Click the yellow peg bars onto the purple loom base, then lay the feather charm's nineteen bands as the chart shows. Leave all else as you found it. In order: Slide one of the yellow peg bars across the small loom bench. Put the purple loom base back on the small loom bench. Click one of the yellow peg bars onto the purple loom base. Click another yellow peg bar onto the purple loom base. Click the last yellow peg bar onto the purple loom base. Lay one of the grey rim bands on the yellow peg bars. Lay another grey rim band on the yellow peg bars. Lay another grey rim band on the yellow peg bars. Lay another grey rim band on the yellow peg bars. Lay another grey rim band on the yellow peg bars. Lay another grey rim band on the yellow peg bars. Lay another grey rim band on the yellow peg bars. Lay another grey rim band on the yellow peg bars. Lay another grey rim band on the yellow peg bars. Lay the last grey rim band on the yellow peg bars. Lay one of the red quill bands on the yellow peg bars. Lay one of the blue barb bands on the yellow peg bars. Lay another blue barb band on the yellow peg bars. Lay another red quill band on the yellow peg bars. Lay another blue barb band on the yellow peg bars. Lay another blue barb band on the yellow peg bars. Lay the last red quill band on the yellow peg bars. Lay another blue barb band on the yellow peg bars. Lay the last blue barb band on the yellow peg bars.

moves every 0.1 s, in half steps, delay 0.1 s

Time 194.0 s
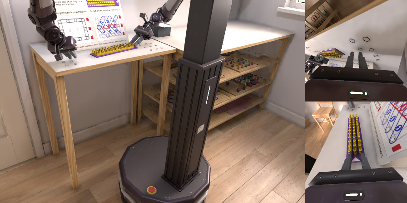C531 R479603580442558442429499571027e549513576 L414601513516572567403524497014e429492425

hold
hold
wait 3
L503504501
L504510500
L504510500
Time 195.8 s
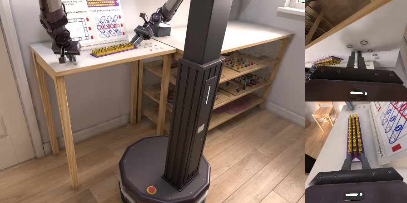C531 R479603579442558442429499571027e548512576 L414604512498574567400500497008e431492423

L502500503500500500497
hold
hold
hold
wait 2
L501486502
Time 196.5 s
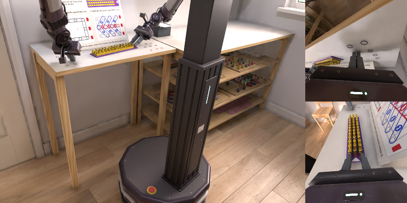C531 R479603579442558442429499571027e548512576 L414604512498574567400500497001e431492423

L503470505500502500500
L513450518500508500500
L527440535500514500500
L540450557500522500500
L553470575500528500500
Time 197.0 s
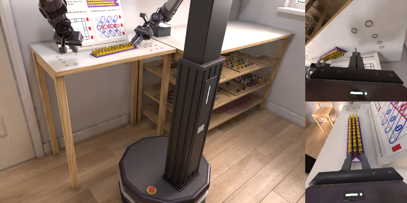C531 R479603579442558443429499571027e548512576 L419592520505574567400500508001e428487421

L561486584500530500500
L565494587500530500500
L565498587500530500500
L564498585498530501500
L563498586498530501500e492524585
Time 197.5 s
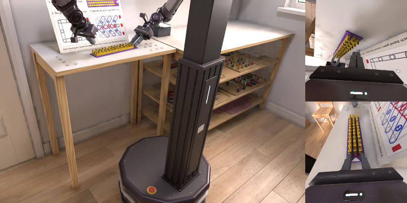C531 R479603579442558442429499571027e549513576 L436590543524574563406500535001e427496438

L563498586500530500500
L563498586500530500500
L563500583500530500500
L563498583500530500500
L562498582498530501500
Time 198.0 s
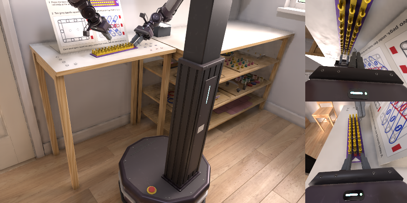C531 R479603580442557442429499571027e549513576 L453590566541574554421500561001e428501464

L551500572498524501500
L539504556500516500500
L525506534500508500500
L512504516
L505502504
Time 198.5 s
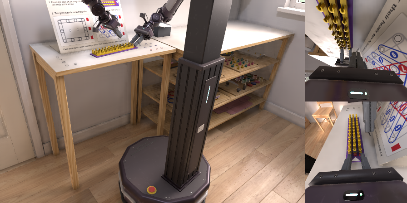C531 R479603580442557442429499571027e549513575 L463591579547574547430500571001e434501482

hold
hold
hold
hold
hold
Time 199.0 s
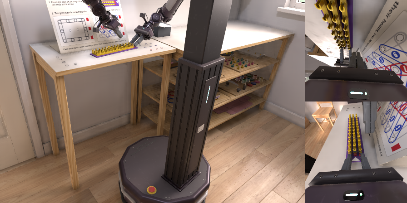C531 R479603580442557442429499571027e549513576 L463591579547574547430500571001e434501482

L499502498
L498502497
L499500498
hold
hold
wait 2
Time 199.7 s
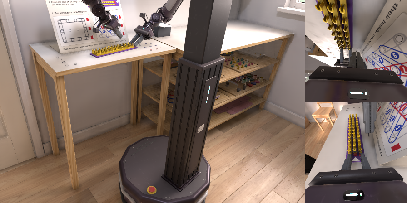C531 R479603580442557442429499571027e549513575 L463591579547574547430500571001e434501482

hold
hold
hold
L507514493
L516526488
L518520484
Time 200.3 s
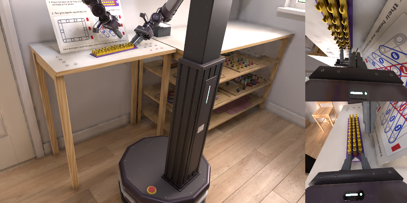C531 R479603580442557442429499571027e549513576 L464594578547575547430500571001e435502482

L517504485
L515500486
L513500487
L510502489
L509504492
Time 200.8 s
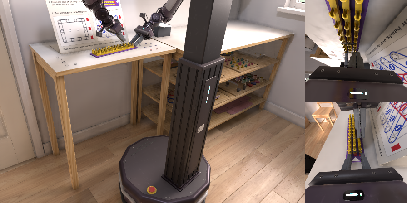C531 R479603580442557442429499571027e549513576 L468595574547574547430500571001e435504478

L507508493
L506508494
L501506494
L499504494
L501502497
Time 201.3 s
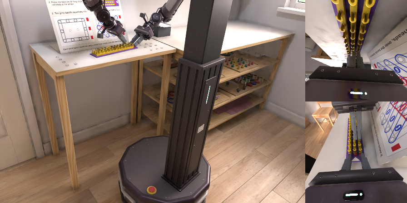C531 R479603580442557442429499571027e549513576 L469597573547574547430500571001e435504477

L504500502
L506500506
L507500503
L501500494
L494500487
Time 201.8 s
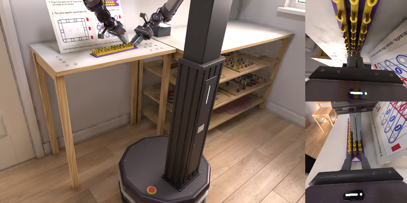C531 R479603580442557442429499571027e549513576 L470597573547574547430500571001e436505477

L490502487
L489504493
L485500498
L480494503
L483492506
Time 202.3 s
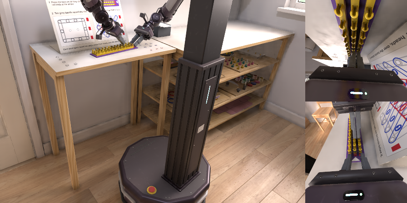C531 R479603580442557442429499571027e549513576 L467597571547574547430500571001e435504476

L483496506
L482498497
L480498491e490490499
L481500488e489490497
L481502488
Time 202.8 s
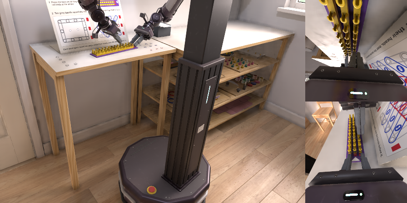C531 R479603580442557442429499571027e549512576 L462596571548574547430500571002e433502476

hold
L498502497
L502504499
L503504498
L502504496
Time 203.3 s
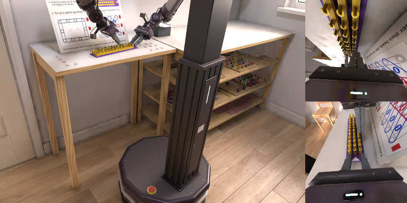C531 R479603580442557442429499571027e549513576 L461597570548574547430500571001e433502475

L502504496
L503504493
L505502492
L505498492
L505494490
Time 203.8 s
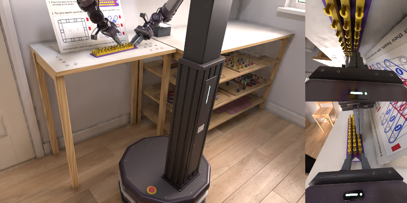C531 R479603580442557442429499571027e549513576 L463598569547574547430500571001e433503474

L507496489
L510500486
L510502486
L510502486
L505508490
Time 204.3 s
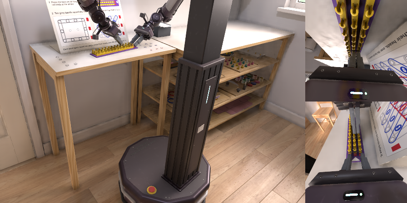C531 R479603580442557442429499571027e549513576 L465597567547574548430499571002e432503471

L499512494
L493510500
L488504507
L486500511
L484502512
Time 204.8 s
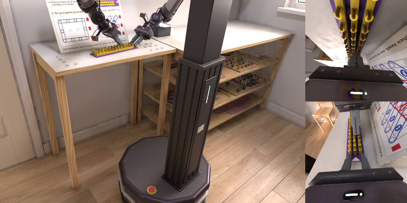C531 R479603580442557442429499571027e549513576 L463598568547574548430500571001e433503474

L490502506
L494500501
hold
hold
L493500500500500500507
hold
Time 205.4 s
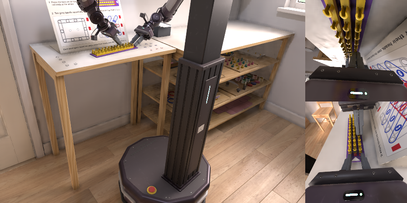C531 R479603580442557442429499571027e549513576 L462598569548574547430500571002e433503476

hold
L496500500
hold
hold
hold
L497496499
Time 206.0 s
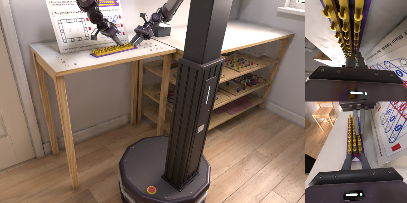C531 R479603580442557442429499571027e549513576 L462598569548574547430500572007e433503476

L497490499499498503506
L493480497
L493472488499494498500
L474480457499480494500
L455492427499464491500
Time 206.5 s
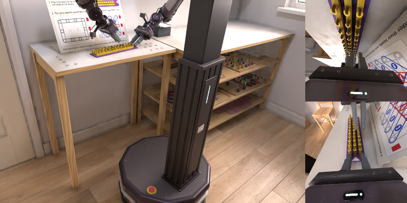C531 R479603580442557442429499571027e549513576 L459593565545574550425502566013e430502467

L442500406498456489500
L440500403498454489500
L438502404498454489500e501478391
L438502404498454489500e503470402
L438502404498454489500
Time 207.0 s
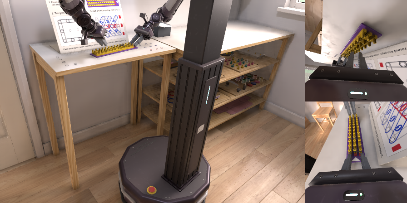C531 R479603580442558442429499571027e549513576 L442593539527572564405511528013e429497435

L441502405498454489500
L438502404498454489500
L438502404498454489500
L444506410498458489500
L452510422497464492500
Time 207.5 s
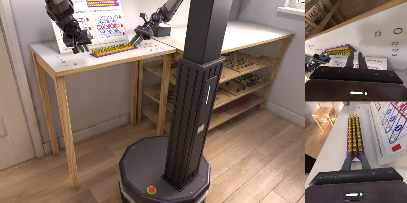C531 R479603580442558442429499571027e549513576 L425594513506572569403521486013e432487416

L466522448500474496500
L484532474499486498500
L497528492
L502520499
L503510501500500500500
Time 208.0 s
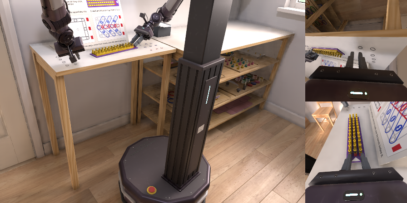C531 R479603579442558442429499571027e549513576 L420601505498572569407524473013e435489415

L501502502
hold
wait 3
L502498503
hold
hold
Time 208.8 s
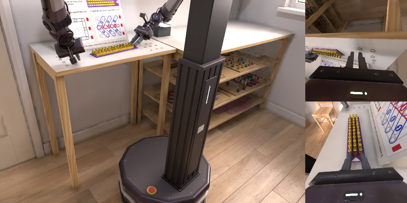C531 R479603579442558442429499571027e549513576 L420601505498572569407524473013e435489415

hold
L503500501500500500496
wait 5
L501498502
hold
hold
hold
L502506503
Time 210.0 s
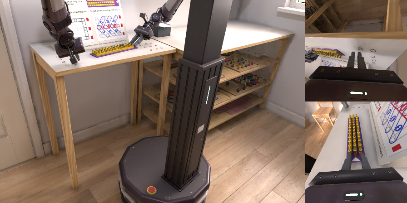C531 R479603579442558442429499571027e549513576 L420601505499572569407524473008e435489415

L505512504
L504510502
L501506502498500501500
L498504501497500507500
L497504499495500515500
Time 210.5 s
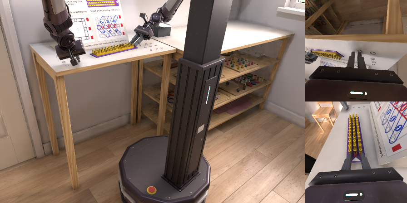C531 R479603579442558442429499571027e549513576 L420603505497573569406522473008e435491416

L500504500493500523500e500500500
L502504499492500526500
L502504499492500521500
L503502501495498515500
L501500502498498508500
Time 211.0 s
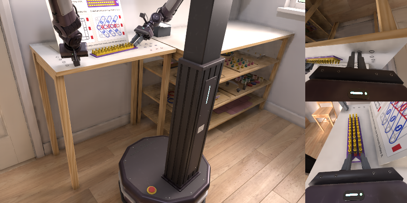C531 R479603579442558442429499571027e549513576 L420604505483574564404502472008e436492415

hold
hold
L501500502500500500497
hold
hold
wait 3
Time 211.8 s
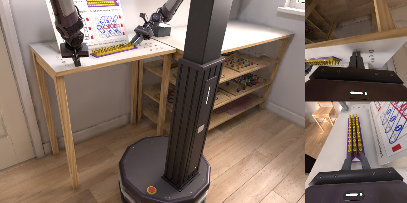C531 R479603579442558442429499571027e549513576 L420604505481574564404500472002e436492415

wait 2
L502484503
L505466509500504500500
L515446524499512503500
L528438546500522500500
L541452571500532500500
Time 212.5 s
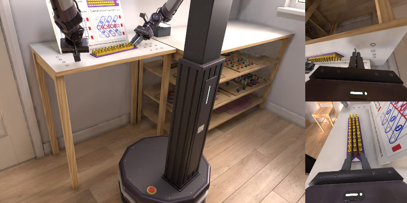C531 R479603579442558442429499571027e549513576 L422596509485574565402500478002e433486414

L552474588500538500500
L560488597500538500500
L560496597500538500500
L560498597500538500500e489540573
L558498598500538500500
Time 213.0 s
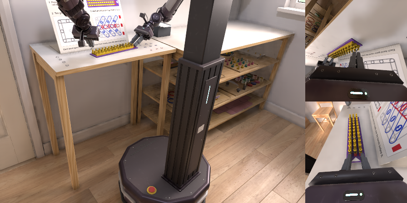C531 R479603579442558442429499571027e548512576 L437590533509574567401500513002e431495428

L558498598500538500500
L560500597497538499500
L559498595497538499500
L559498595500538500500
L558498594500538500500
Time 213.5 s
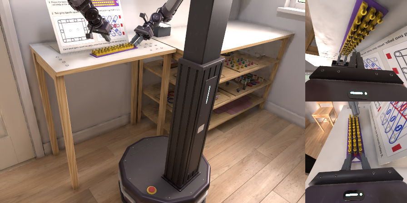C531 R479603579442557442429499571027e548512576 L453590560532574559412500548002e431503456

L557498592500536500500
L549500583500530500500
L540502565498522501500
L525504541498512501500
L513504520500504500500
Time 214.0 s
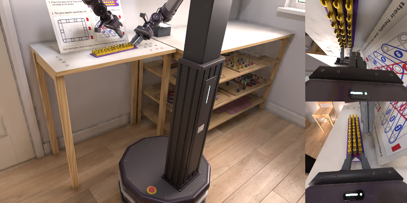C531 R479603580442557442429499571027e549512576 L466590581547574548429500570002e437503483

L503504505
hold
hold
L500500500
hold
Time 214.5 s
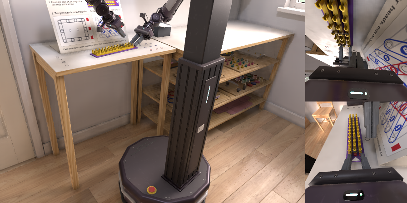C531 R479603580442557442429499571027e549512576 L467591583548574547430500571002e438503485

hold
hold
hold
hold
hold
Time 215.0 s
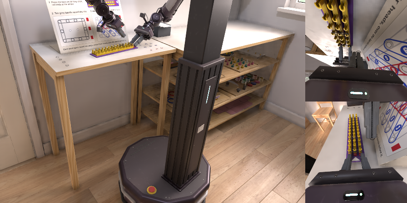C531 R479603580442557442429499571027e549512576 L467591583547574547429500571002e438503485

hold
hold
hold
hold
hold
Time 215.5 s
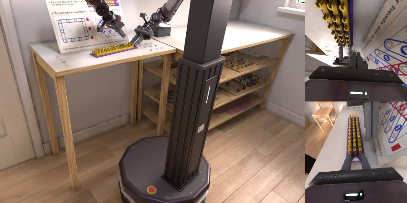C531 R479603580442557442429499571027e549512576 L467591583547574547429500571002e438503485

hold
hold
hold
hold
hold
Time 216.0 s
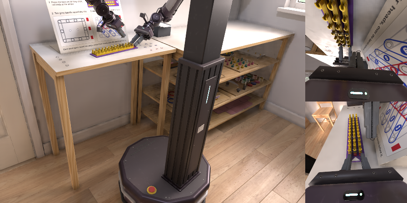C531 R479603580442557442429499571027e549512576 L467591583547574547429500571002e438503485

hold
hold
hold
hold
hold
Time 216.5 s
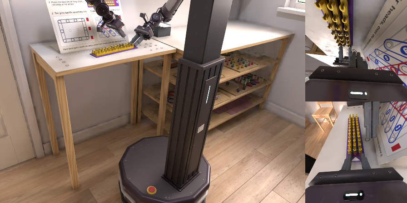C531 R479603580442557442429499571027e549512576 L467591583547574547429500571002e438503485

hold
hold
hold
hold
hold
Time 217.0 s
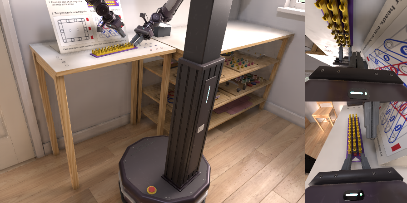C531 R479603580442557442429499571027e549512576 L467591583547574547429500571002e438503485

hold
hold
hold
hold
hold
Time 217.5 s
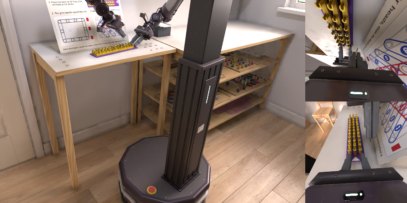C531 R479603580442557442429499571027e549512576 L467591583547574547429500571002e438503485

hold
hold
hold
hold
hold
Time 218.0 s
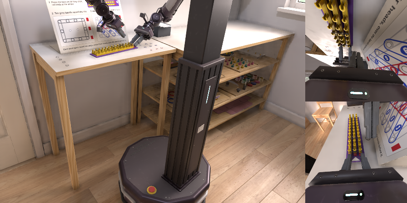C531 R479603580442557442429499571027e549512576 L467591583547574547429500571002e438503485

hold
hold
hold
hold
hold
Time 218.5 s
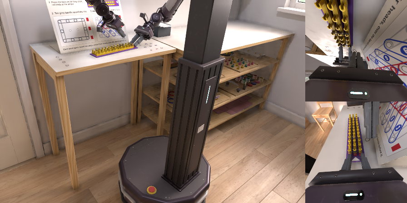C531 R479603580442557442429499571027e549512576 L467591583547574547429500571002e438503485

hold
hold
hold
hold
hold
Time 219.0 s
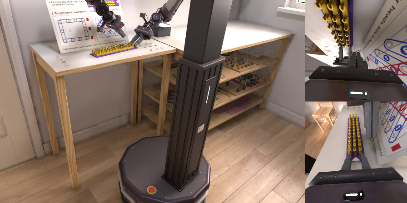C531 R479603580442557442429499571027e549512576 L467591583547574547429500571002e438503485

hold
hold
hold
hold
hold
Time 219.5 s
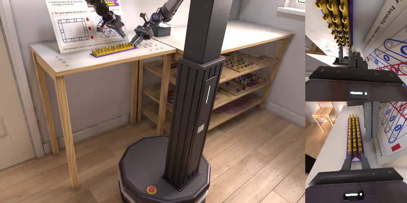C531 R479603580442557442429499571027e549512576 L467591583547574547429500571002e438503485

hold
hold
hold
hold
hold
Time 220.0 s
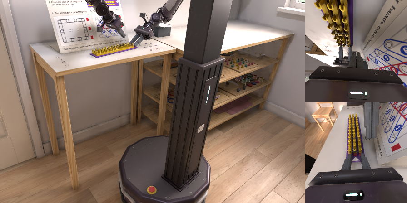C531 R479603580442557442429499571027e549512576 L467591583547574547429500571002e438503485

hold
hold
hold
hold
hold
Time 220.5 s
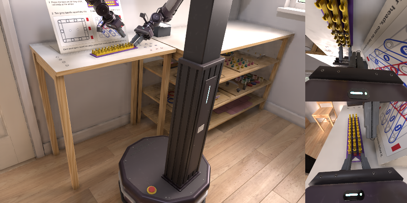C531 R479603580442557442429499571027e549512576 L467591583547574547429500571002e438503485

hold
hold
hold
hold
hold
